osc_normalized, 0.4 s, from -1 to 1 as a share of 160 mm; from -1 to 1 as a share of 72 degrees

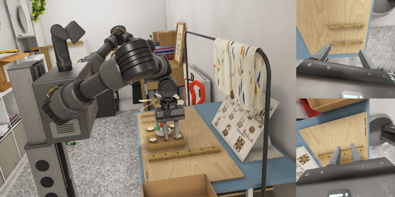R 470 -234 930, 0 0 -100, -100 0 0, 31. L 467 367 931, 0 0 -100, -96 28 0, 88. Base. Camera 349 -1137 1407, 5 95 -32, 99 -8 -11

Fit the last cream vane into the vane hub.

done
